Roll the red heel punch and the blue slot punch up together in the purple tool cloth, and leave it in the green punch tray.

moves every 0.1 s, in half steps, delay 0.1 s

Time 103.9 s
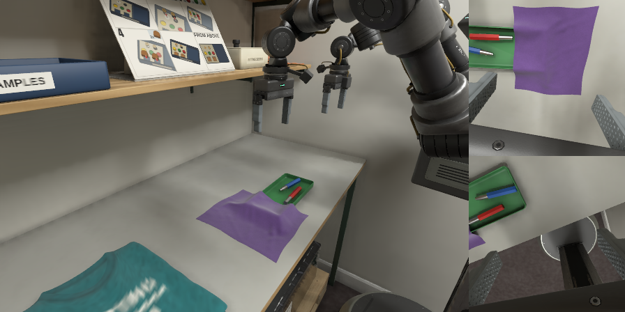C524 R590556490500600500573500569110e659475499 L525554424500600500427500431110e562478373

hold
R500504500 L500504500
R500512500e500512500 L500512500e500512500
R500526500e500528500 L500526500e500526500
R500540500e500540500 L500538500e500540500
R500550500e499546503 L501548502e497546499
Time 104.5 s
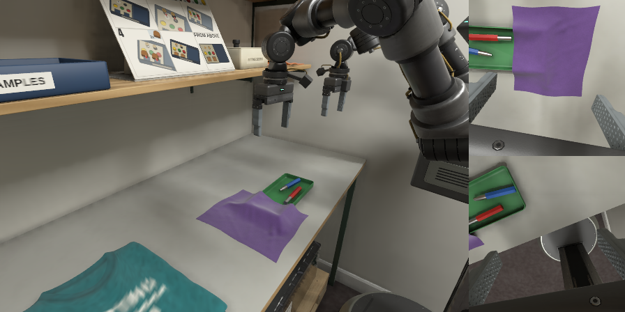C524 R590560490500600500573500569110e659478499 L525557424500600500427500431110e562480373

R501554502e497548504 L501554502e496550497
R501550502e499546503 L500552500e496548497
R500546500e500544500 L502548499e499546498
R502542499e500544500 L502544499e500544500
R502544499e500544500 L500542500e500544500
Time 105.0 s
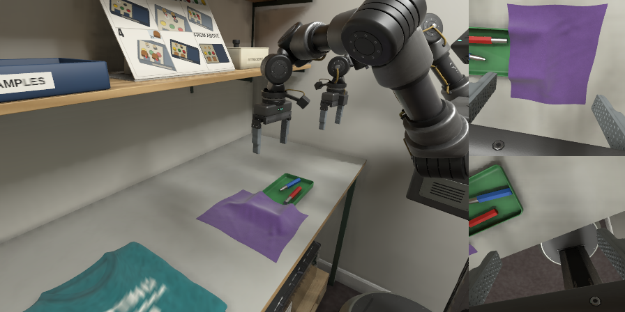C524 R590573490500600500573500569110e658490499 L525570424500600500427500431110e561492372

R500540500e502542499 L500540500e501542502
R500542500e502542499 L501540502e501542502
R500542500e500544500 L500542500e501542502
R503542501e500544500 L500542500e500542500
R501542502e500544500 L500542500e500544500
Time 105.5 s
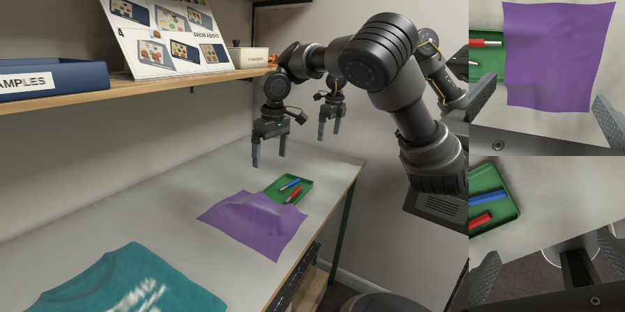C524 R590584490500600500573500569110e658501499 L525581424500600500427500431110e561503372

R500544500e500544500 L500544500e500544500
R500544500e500544500 L502544499e500544500
R500540500e502542499 L502540499e502542499
R500532500e503540496 L501532502e505540502
R502520499e504530495 L501520502e506528503
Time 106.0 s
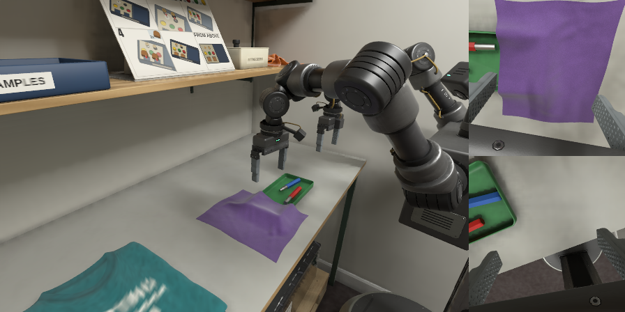C524 R590595490500600500573500569110e658512499 L525592424500600500427500431110e561514372

hold
hold
hold
hold
hold
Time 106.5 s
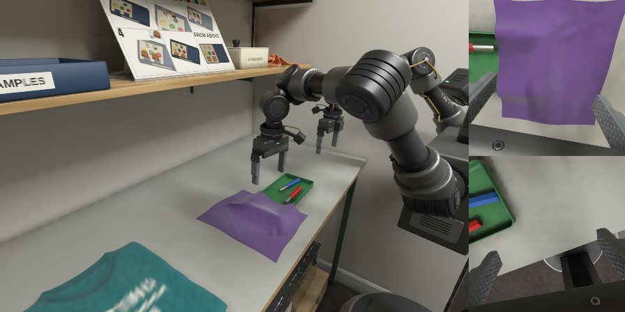C524 R590596490500600500573500569110e659515498 L525594424500600500427500431110e562518373

hold
B500500493
B500500477
R502500504 B500500459
L501500506 B500500445
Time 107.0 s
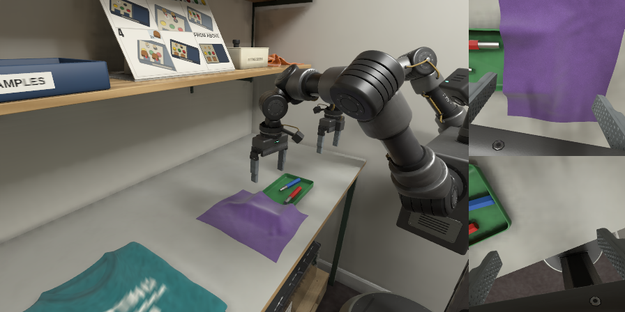C524 R593596493500600501575500566110e661515499 L525594430500600500425500434110e561518376

B500500436
L502498504 B500500434
B500500439
B500500451
B500500467
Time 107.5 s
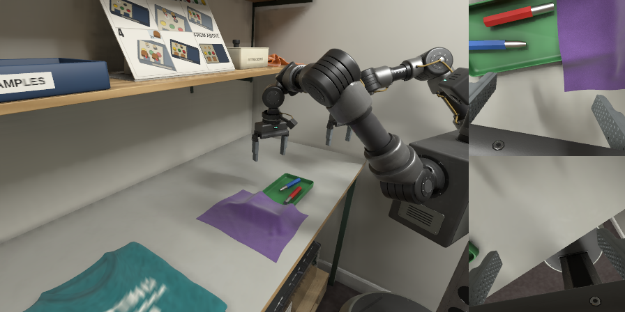C524 R611596512500600500588500548110e678515502 L530594466500600500412500452110e553518404

hold
R496500497 L497500495
hold
hold
hold
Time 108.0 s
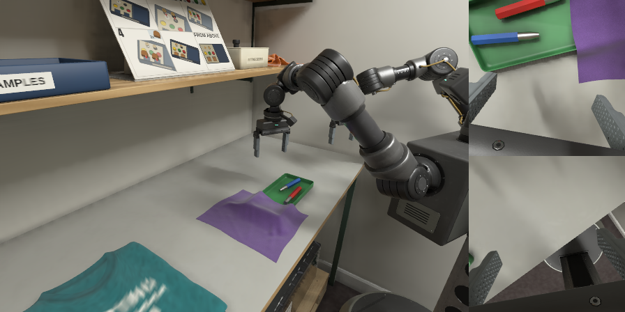C524 R614596515500600500590500544110e682516502 L532594471500600500410500456110e552518411

hold
hold
hold
L476512452500524500500
L454524404500548500500
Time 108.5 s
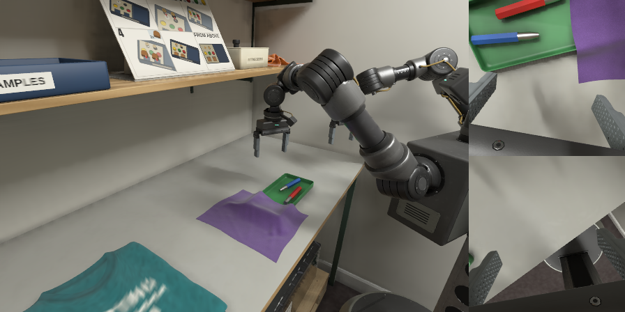C524 R614596515500600500590500544110e682516502 L532594471500600500410500457110e552518411

L440532375500560500500e490522403
L439530374500562500500e506512412
L440530375498562501500e510510419
L443528381498562501500
L441530377498562501500
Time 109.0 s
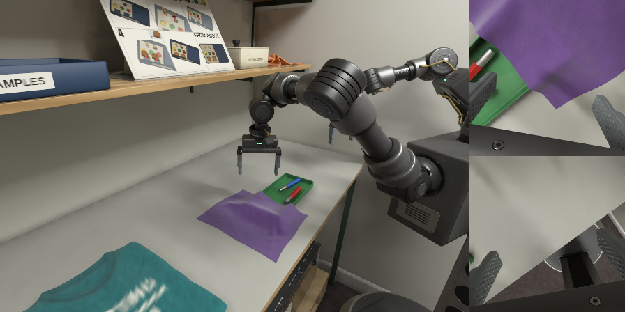C524 R614596515500600500590500544110e682516502 L517601441500600501400500507110e551522390

L440532375498562501500
L442532379498562501500
L445536389498558501500
L459556417499542503500
L476574449499522503500
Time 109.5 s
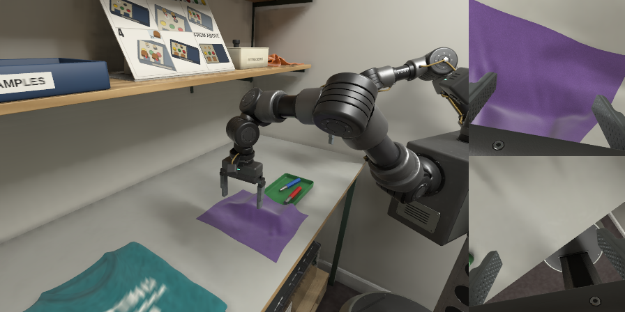C524 R614596515500600500590500544110e682515502 L503610412501600501417500556110e552528375

L490576478498508501500
L496560493
L500534500
hold
hold
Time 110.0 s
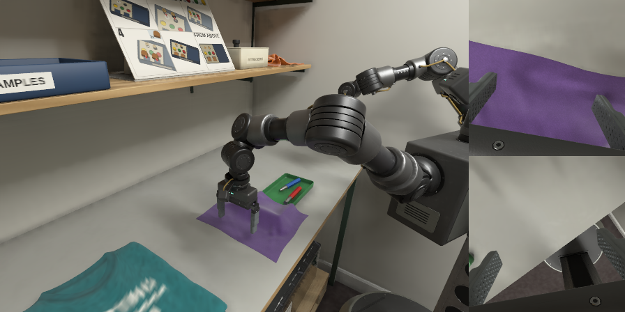C524 R614596515500600500590500544110e682515502 L501625408501600500421500561110e548537370

hold
L500500500
L500502500
L500506500
L500510500501500502500
L500512500
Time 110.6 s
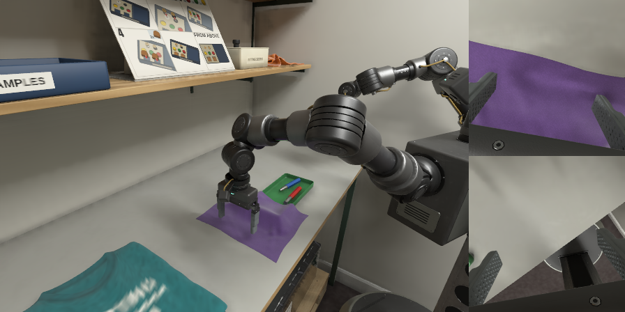C524 R614596515500600500590500544110e682515502 L501625408500600500421500561110e548537370

L500512500
L502512499
L503512501
L501510502
L500510500
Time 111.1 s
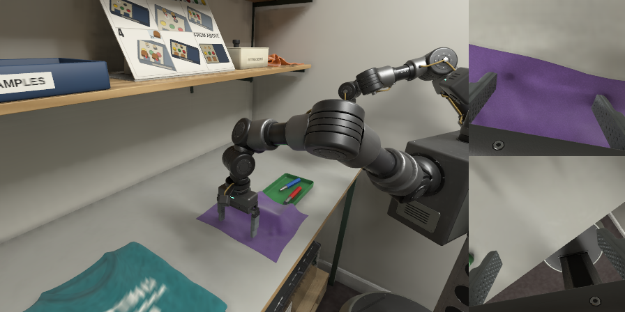C524 R614596515500600500590500544110e682515502 L501628408500600500421500561110e547539369

L499510498
L500512500
L500512500
L500512500
L500510500
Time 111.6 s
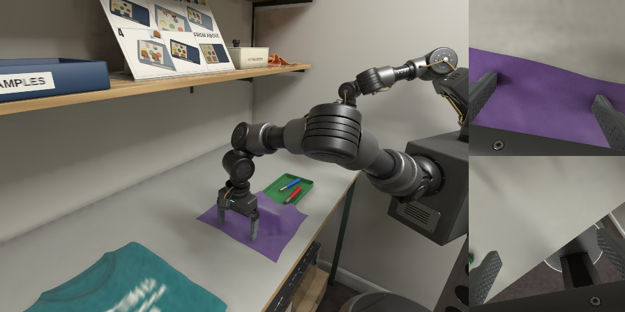C524 R614596515500600500590500544110e682515502 L501631408500600500421499561110e546541369

L501510502
L500500500
hold
hold
hold
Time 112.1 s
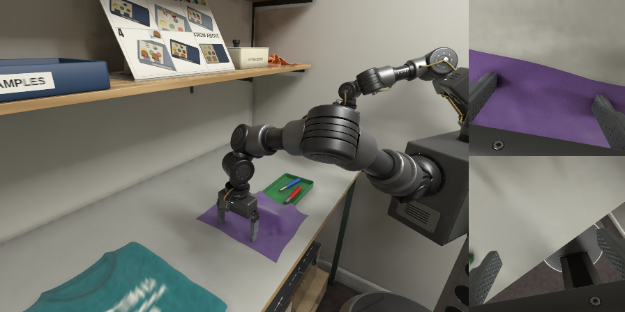C524 R614596515500600500590500544110e682515502 L501632408500600500421500561110e545541369

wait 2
L501502502
L500506500
L496506493
L488506482
L471506464
L457506446
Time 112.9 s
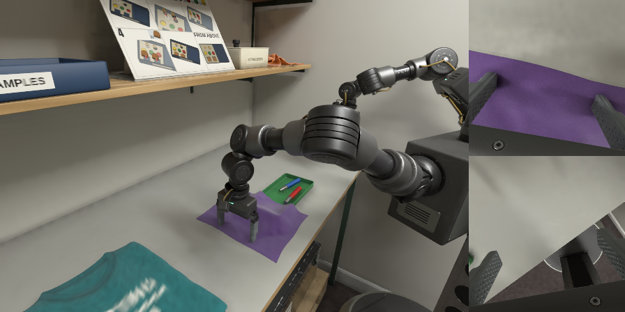C524 R614596515500600500590500544110e682515502 L500632407500600500421500561110e545541369

L451506436
L450506434
L450506434
L451506436
L448506435
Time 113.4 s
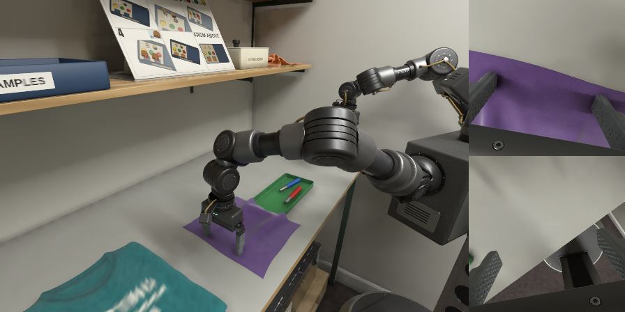C524 R614596515500600500590500544110e682515502 L489632393500600501421500561110e544543369

L452506437
L468506458
L485506481
hold
hold
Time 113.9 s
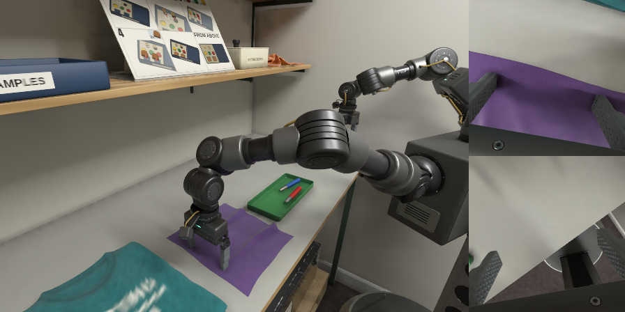C524 R614596515500600500590500544110e682515502 L481632382500600501421500561110e542545372

hold
L500464500
L506430506498502501493
L525428529
L552458553500500500486
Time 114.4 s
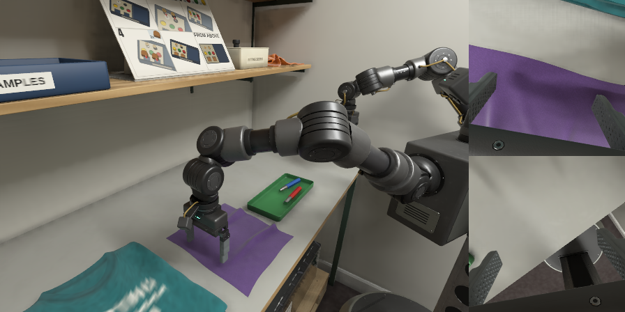C524 R613596515500600500590500544110e682515502 L481624382500600500421500561108e543541373

L568482570
L571496575500498500492
L575502578
L576500579500498500492
L578498580
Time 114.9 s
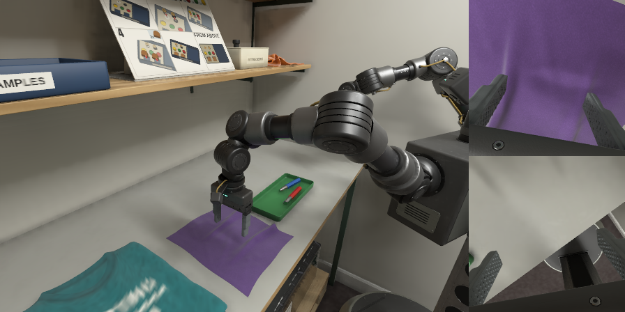C524 R614596515500600500590500544110e682515502 L498621400499600499420500560081e550535369

L577498581502500499493
L578500583
L577500581501498497492e494492519
L578500580e492490527
L579500582501498497493e490488535
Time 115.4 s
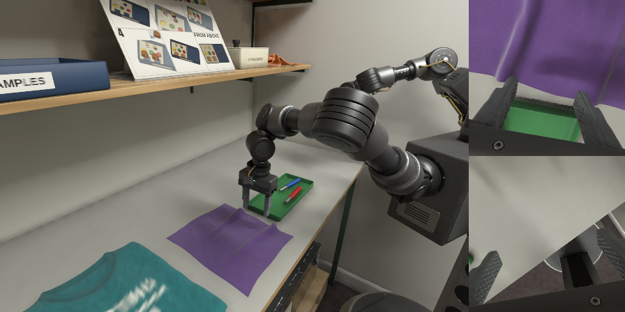C524 R614596515500600500590500544110e682515502 L518620420499600499420500560065e551533369

L578500583
L577500581502498499492
L577500581
L578500580502500499493
L578500583501500497500
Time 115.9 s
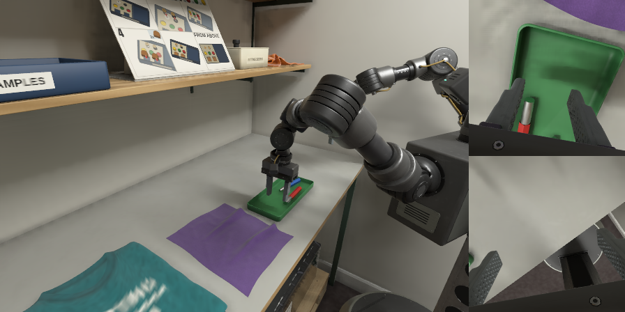C524 R614596515500600500590500544110e682516502 L537620440499600499419499559044e548529381

L578500583501498497492
L578500583e499476590
L575500578e496486584
L549502551e496496555
L521502521e498502522
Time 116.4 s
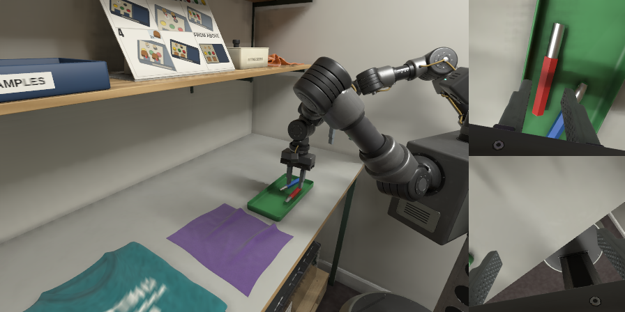C524 R614596515500600500590500544110e682515502 L555620460499600499419500558035e548522402

Le498504501
hold
hold
L492516498500500500494
L484532493502500499500
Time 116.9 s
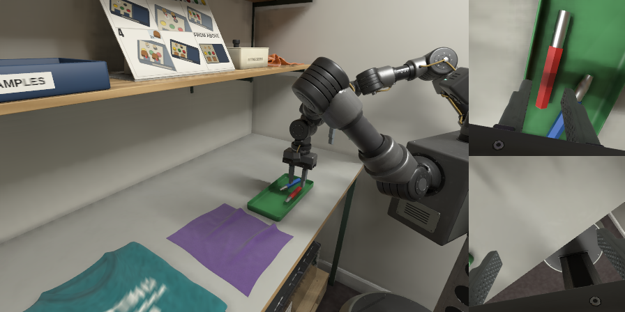C524 R614596515500600500590500544110e682515502 L556620461500600500419500558035e548522405

L486546492
L495550496
L500538500
L501518502
L501504502
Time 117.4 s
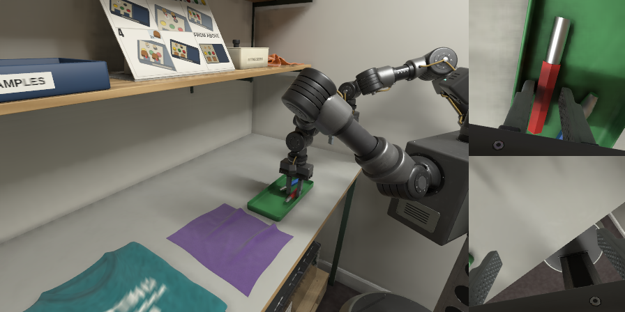C524 R614596515500600500590500544110e682515502 L554630460500600500419500558029e543528407

L502502499
hold
L500500500500500500471
hold
hold
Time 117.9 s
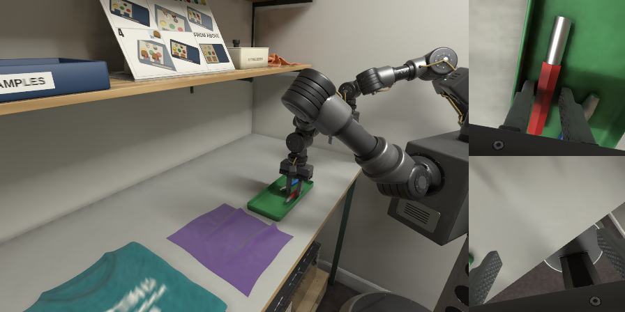C524 R614596515500600500590500544110e682515502 L554631460500600500419500558027e543528407

hold
hold
hold
L498458496
L491422489
L471428464
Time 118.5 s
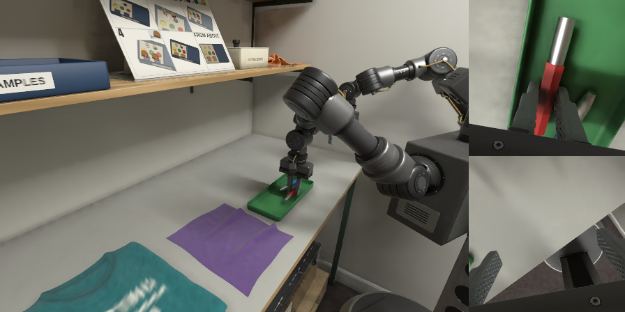C524 R614597515500600500590500544110e682515502 L554626459500600500419500558019e544527406

L451462436
L434488418
L427498413497502499500
L426502411e507530421
L427500410e520514429
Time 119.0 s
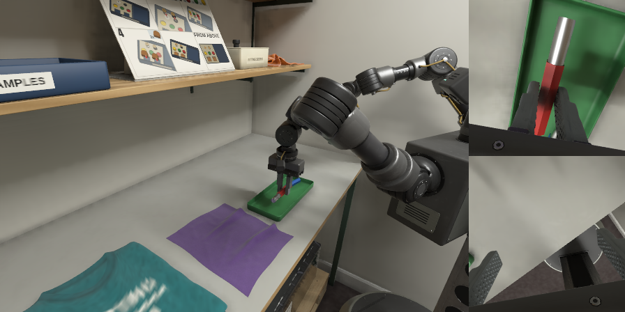C524 R614596515500600500590500544110e682515502 L539619442501600501419501559019e546531384

L429498409499502503500e528504439
L427498410e536488453
L424500407e534488463
L424500407e525494470
L426498408498502501500
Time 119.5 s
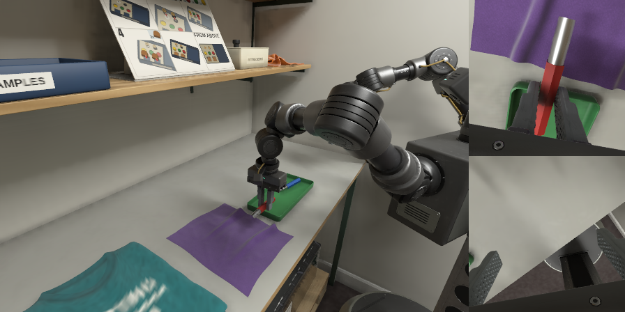C524 R614596515500600500590500544110e682515502 L521619420501600501420500560019e552532369

L426498408
L426498408497502504500
L429498413497502504500
L454498441
hold
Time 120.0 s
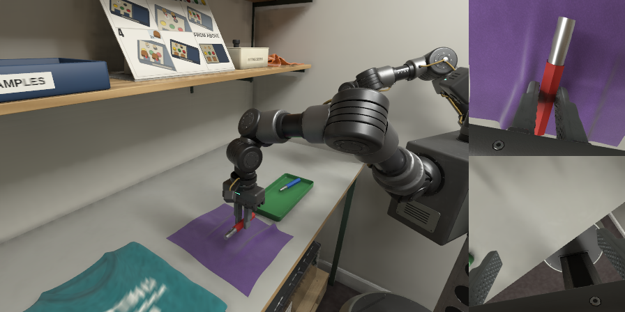C524 R614596515500600500590500544110e682515502 L503620398501600501421500561019e554533364

hold
L500496500
hold
L499510503
L498532508
